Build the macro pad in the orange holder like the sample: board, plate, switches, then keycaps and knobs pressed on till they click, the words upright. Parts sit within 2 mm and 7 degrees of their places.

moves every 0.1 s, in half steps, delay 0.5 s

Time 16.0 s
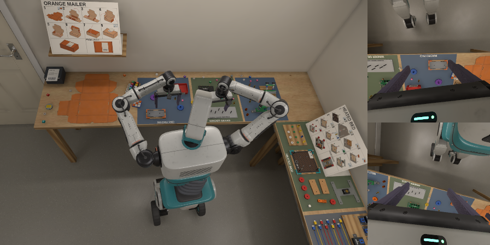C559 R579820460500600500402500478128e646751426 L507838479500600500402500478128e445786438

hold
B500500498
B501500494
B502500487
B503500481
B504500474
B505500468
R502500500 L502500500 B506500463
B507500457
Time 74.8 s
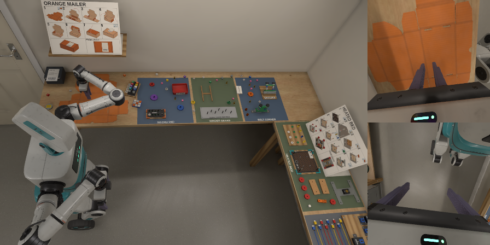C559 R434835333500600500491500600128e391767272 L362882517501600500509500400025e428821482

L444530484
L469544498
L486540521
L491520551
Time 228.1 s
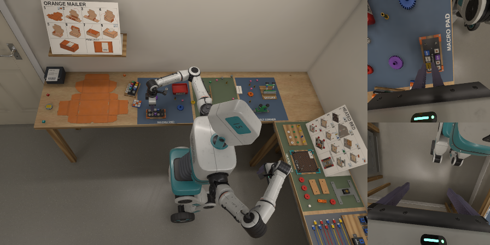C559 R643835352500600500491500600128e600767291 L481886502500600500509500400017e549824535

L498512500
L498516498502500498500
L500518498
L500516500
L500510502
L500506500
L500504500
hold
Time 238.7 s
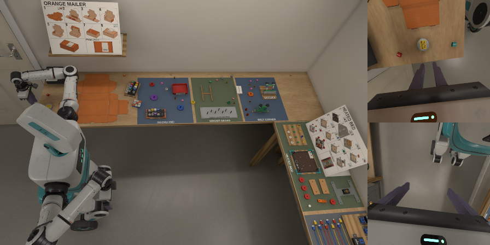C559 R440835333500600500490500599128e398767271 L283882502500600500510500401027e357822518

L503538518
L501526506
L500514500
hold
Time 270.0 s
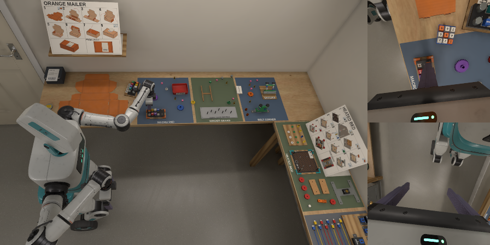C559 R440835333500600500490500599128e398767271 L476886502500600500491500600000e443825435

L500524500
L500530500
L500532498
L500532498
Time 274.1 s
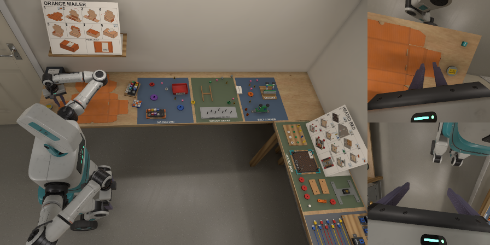C559 R440835333500600500490500599128e398767271 L321882492500600500412500452027e393820513

L459510465498482502500
L479518484
L493522495500498500500
L500516500
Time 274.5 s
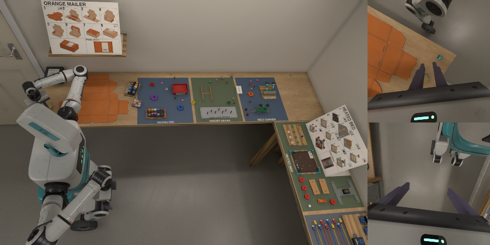C559 R440835333500600500490500599128e398767271 L301882476501600500430501429027e362822518

hold
hold
hold
hold
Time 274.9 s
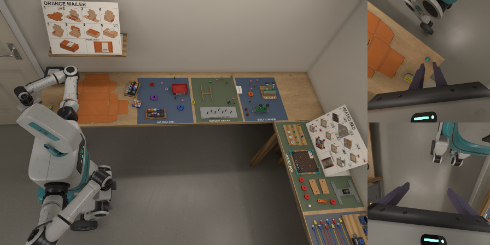C559 R440835333500600500490500599128e398767271 L295886471501600500436500423027e353823517

hold
hold
L500500500500494500500
L500502500500486500500
L500504500500468500500
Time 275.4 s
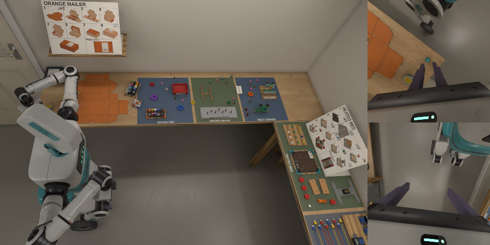C559 R440835333500600500490500599128e398767271 L295886471500600500436500423027e354823517

L502506500500446500500
L504508499500426500500
L504510499500414500500
L502510502500408500500
L502510502500408500500
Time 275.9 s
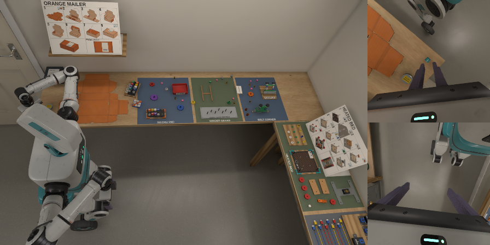C559 R440835333500600500490500599128e398767271 L295887471500600500447500415027e354823517

L504510499500408500500
L504510499500406500500
L504510499500406500500
L504510499500406500500
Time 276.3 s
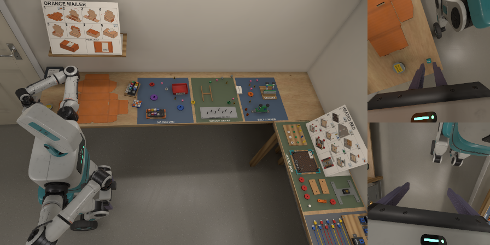C559 R440835333500600500490500599128e398767271 L296889471500600500506500400027e354823518

L502510500500408500500
L502508500500414500500
L502508500500430500500
L502510500500448500500
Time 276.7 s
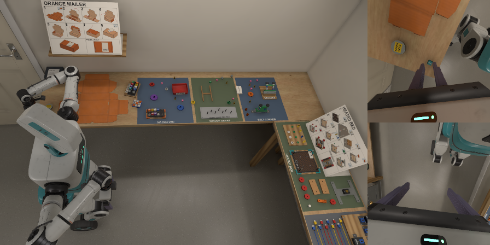C559 R440835333500600500490500599128e398767271 L296891471500600500570500428027e355823518

L502518500500470500500
L502526500500488500500
L500524500
L498518500
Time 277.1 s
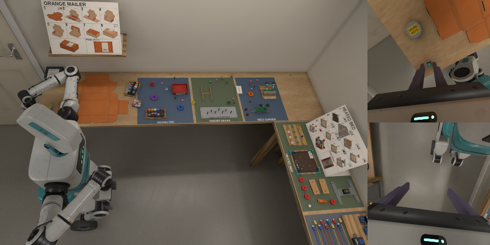C559 R440835333500600500490500599128e398767271 L297893471500600500599500484027e355823518

hold
hold
L500504500
hold
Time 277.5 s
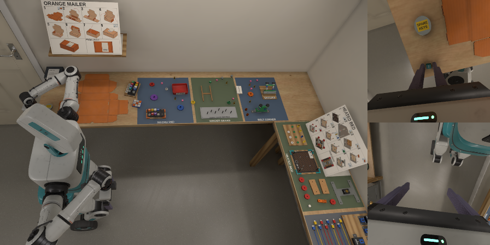C559 R440835333500600500490500599128e398767271 L297898471500600500600500498027e355824518

L500504500500500500473
hold
hold
hold
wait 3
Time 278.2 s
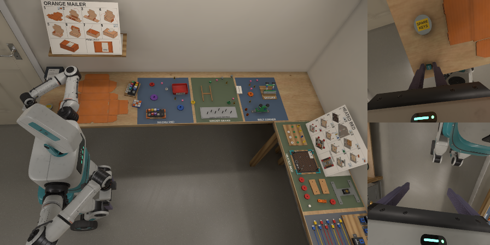C559 R440835333500600500490500599128e398767271 L297898471500600500600500498027e355824518

hold
L500502500
L500492500
L500476500
L500448500
L498428500500504500500
L494436501500518498500
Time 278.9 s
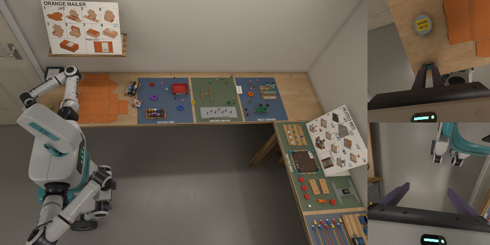C559 R440835333500600500490500599128e398767271 L297898471500600500600500498017e355824518

L488456502500536498500
L478478502500558500500
L472494503500576500500
L468500504500586500500
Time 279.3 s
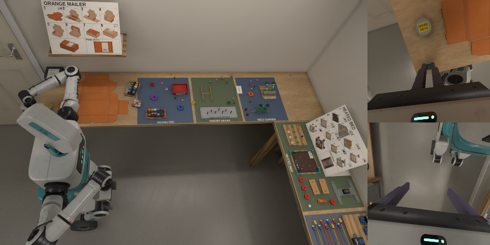C559 R440835333500600500490500599128e398767271 L297888471499600500600501497017e356823518

L467502506500590500500
L467502506500590500500
L466500504500588502500
L470500504500578502500e477498494
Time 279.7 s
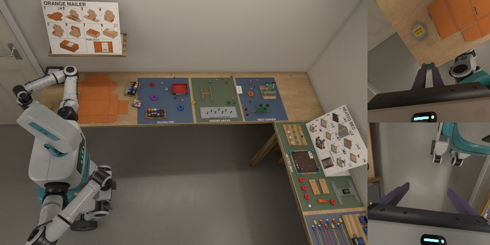C559 R440835333500600500490500599128e398767271 L293882471500600500590500457017e351823517

L476500502500564500500e481496495
L486500503500540500500e487498498
L492500501500520502500e494500499
L498500500500508502500e498500500
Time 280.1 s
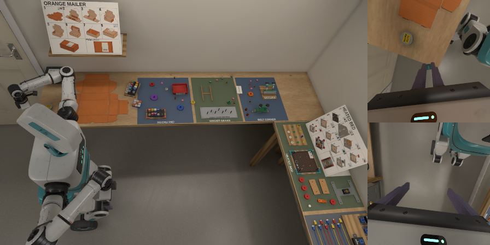C559 R440835333500600500490500599128e398767271 L285882472500600500542500409017e346824516

L500500500500502500500e500500500
Le498500500
L500500500
hold
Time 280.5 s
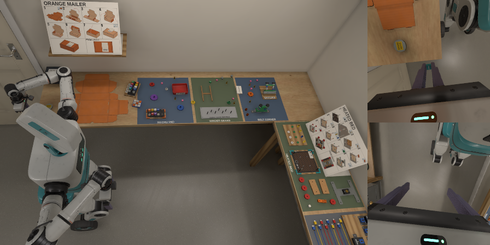C559 R440835333500600500490500599128e398767271 L281882473500600500510500401017e343824515

B503500500
B508500500
B514500500
B519500500
B524500500
B529500500
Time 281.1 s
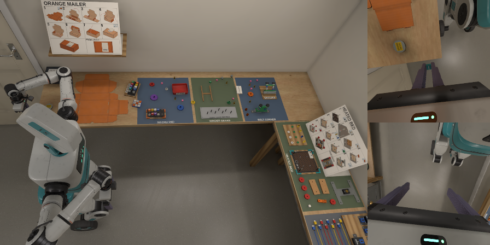C559 R440835333500600500490500599128e398767271 L282882473500600500509500400017e344824515

B534500500
B539500499
B544500499
B548500500
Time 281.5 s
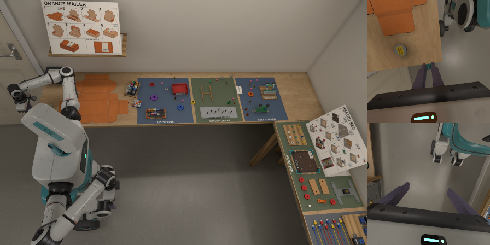C559 R447835334500600500490500599128e406767272 L288882473500600500509500400017e352824516

B552500500
B555500500
B559500500
B562500500
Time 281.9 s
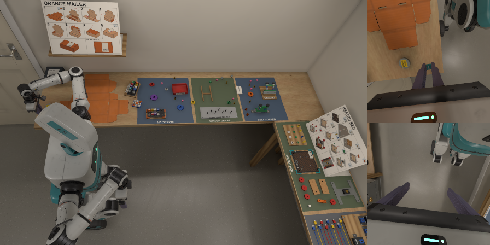C559 R463835336500600500490500599128e423767274 L304882475500600500509500400017e369824518

B565500499
B567500499
B569500499
B570500500
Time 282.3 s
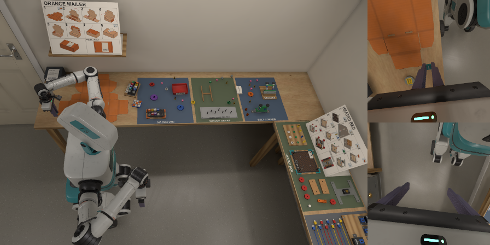C559 R486835338500600500490500599128e447767276 L328882478500600500509500400017e393824520

B571500500
B572500500
B573500499
B573500499
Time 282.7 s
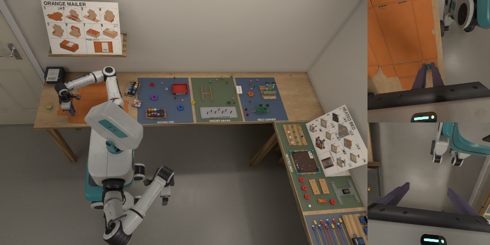C559 R515835341500600500490500600128e476767279 L357882481500600500509500400017e423824523

B572500500
B571500500
B570500500
B568500499
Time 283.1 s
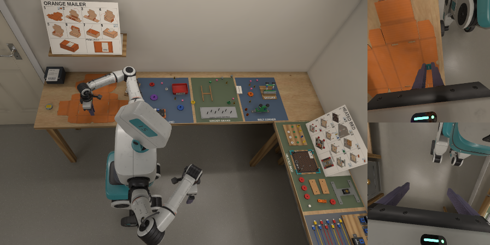C559 R547835344500600500490500600128e508767282 L389882484500600500509500400017e455824527

B565500499
B563500500
B561500500
B558500500
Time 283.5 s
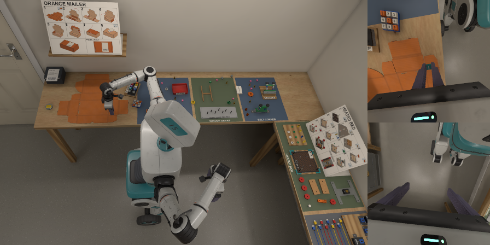C559 R579835347500600500490500600128e540767285 L421882487500600500509500400017e487824530

B554500499
B549500499
B545500500
B541500500
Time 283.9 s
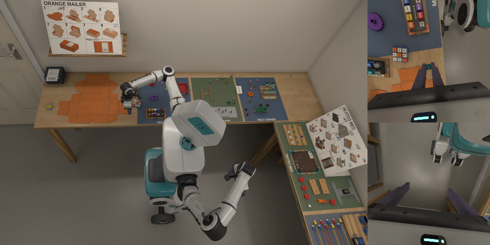C559 R608835350500600500490500600128e568767288 L450882490500600500509500400017e515824532

B537500500
B532500500
B527500500
B521500500
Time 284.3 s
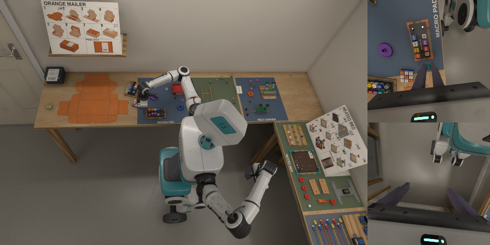C559 R631835352500600500491500600128e590767290 L473882493499600500508500400017e538824535

B516500500
B511500500
B506500500
hold
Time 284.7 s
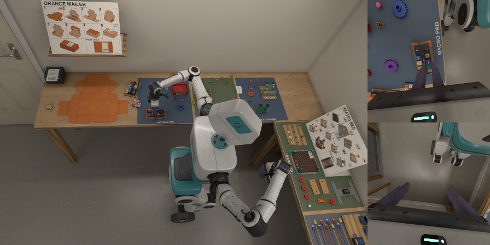C559 R647835353500600500491500600128e605767292 L489882494499600500508500400017e552824536

hold
hold
hold
hold
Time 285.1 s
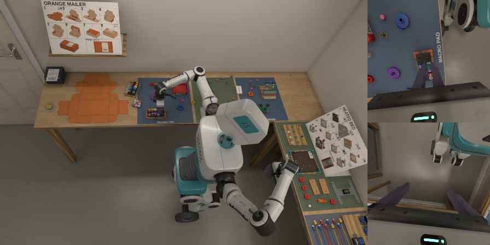C559 R653835354500600500491500600128e610767292 L495882495499600500508500400017e558824537

hold
hold
hold
hold
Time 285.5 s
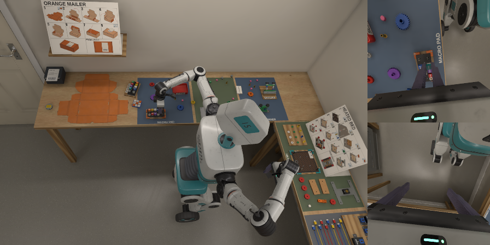C559 R653835354500600500491500600128e610767292 L495882495500600500508500400017e557824537

hold
L498506500
L496514501
L492526500
L490534500
L492528500
L494516499500500500500
L498512500
L500510500
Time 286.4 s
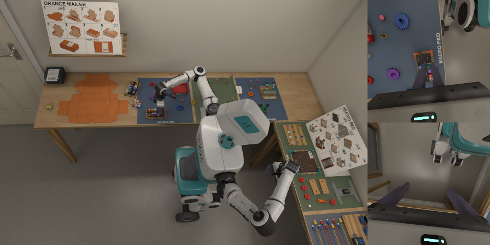C559 R653835354500600500491500600128e610767292 L495884495500600500508500400017e557824536

L500508500
hold
L500504500
hold
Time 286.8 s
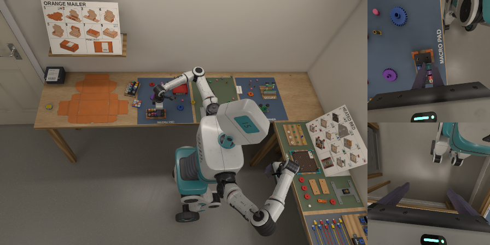C559 R653835354500600500491500600128e610767292 L493890495500600500508500400017e556825536

hold
L500504500500500500510
L500504500500500500506
hold
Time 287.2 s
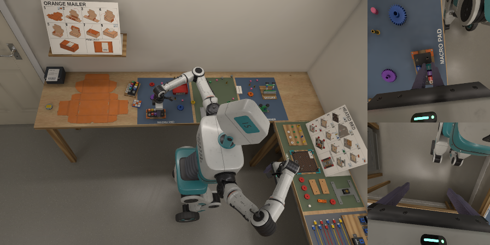C559 R653835354500600500491500600128e610767292 L493891495500600500508500400017e556825536

hold
L500494500
L500486500
L498480498
L498478498
L498482500
hold
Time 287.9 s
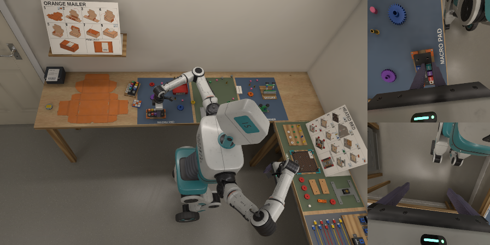C559 R653835354500600500491500600128e610767292 L493891495500600500508500400023e556825536

hold
L500500500500500498477
hold
hold
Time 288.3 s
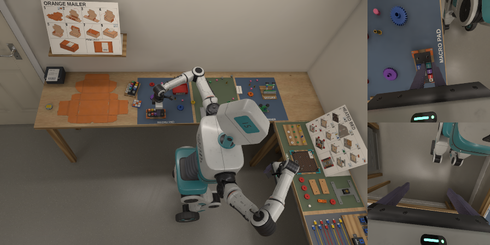C559 R653835354500600500491500600128e610767292 L493887495500600500508500400023e555824536

hold
hold
hold
L500502500
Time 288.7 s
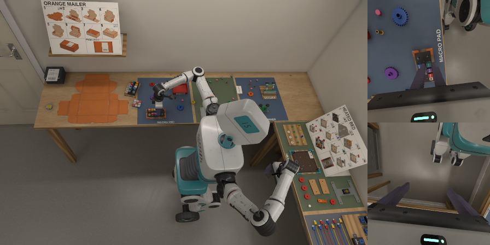C559 R653835354500600500491500600128e610767292 L493886495500600500509500400023e555825536

L500506500
L500512500
L500520500
L500524500
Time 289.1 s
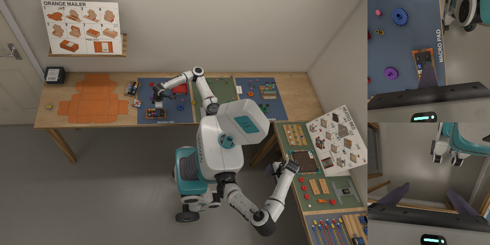C559 R653835354500600500491500600128e610767292 L493886495500600500509500400000e555825536

L500526500
L500530502
L500532502
hold
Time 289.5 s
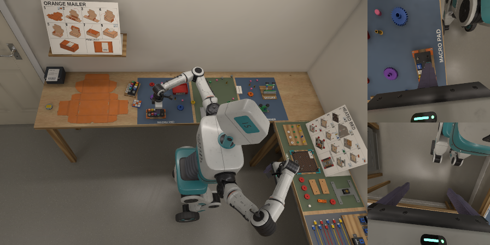C559 R653835354500600500491500600128e610767292 L493888495501600500508500400000e555825536

hold
L500514500
L500498500500500500527
L500484500500500500500
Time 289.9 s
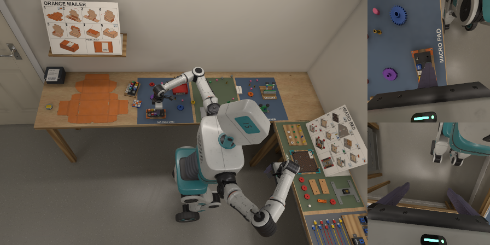C559 R653836354500600500491500600128e610767292 L493889495500600500508500400000e555825536

L502474502
L507472507
L515474515
L535484532
L556496548
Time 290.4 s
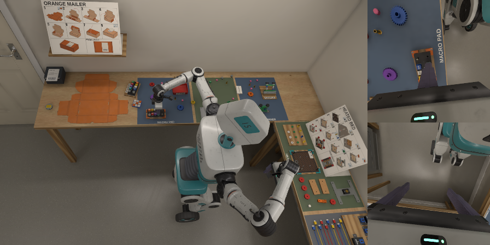C559 R653835354500600500491500600128e610767292 L493888495500600500508500400000e555825536

L575500565
L585500575
L588500579
L590502581
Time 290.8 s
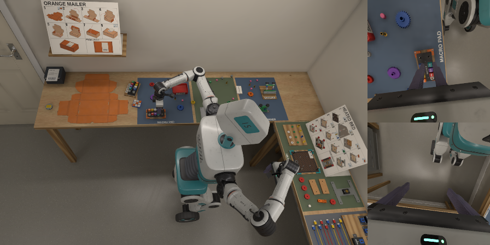C559 R653835354500600500491500600128e610767292 L495882497500600500508500400027e560823537

L590502581
L590500581
L590500581
L589500581e585504464
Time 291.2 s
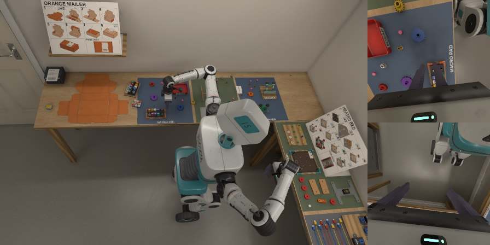C559 R653835354500600500491500600128e610767292 L512882512500600500508500400027e585821539

L588500579
L589500581
L590500581
L590500581
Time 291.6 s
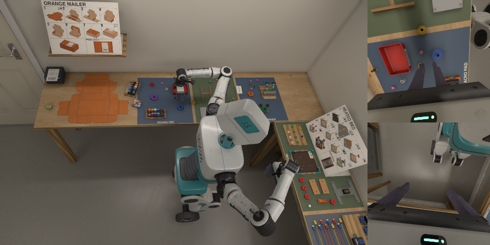C559 R653835354500600500491500600128e610767292 L532882530500600500508500400027e610818533

L590500581
L589500581
L588500579
L588500579
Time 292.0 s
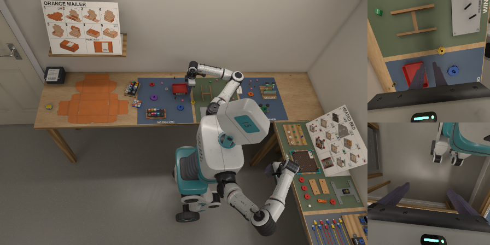C559 R653835354500600500491500600128e610766292 L552882548500600500508500400027e625819524

L583500576
L574502568
L554506551
L533510533
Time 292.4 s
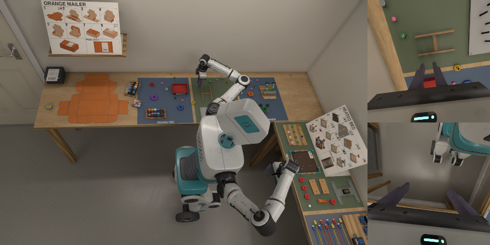C559 R653835354500600500491500600128e610766292 L572882566500600499508499400027e631819519

L513518516
L503522506
L500514502
hold
